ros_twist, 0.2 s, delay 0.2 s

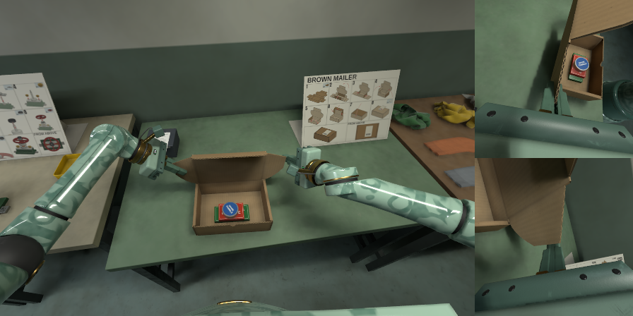R 529 -182 171, 79 36 -50, 53 1 85, 0. L 502 153 160, 6 -68 -73, -100 -9 0, 2. Base. Camera 115 -4 671, 64 -3 -76, -4 -100 0

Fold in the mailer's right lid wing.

right_twist: {linear: {x: -0.093, y: 0.018, z: -0.001}, angular: {x: 0.00, y: 0.00, z: 0.00}}
right_gripper: {position: 0.000}
left_twist: {linear: {x: -0.054, y: -0.032, z: -0.004}, angular: {x: 0.02, y: -0.01, z: 1.55}}
left_gripper: {position: 0.000}
cmd_vel: {linear: {x: 0.000, y: 0.000}, angular: {z: 0.00}}
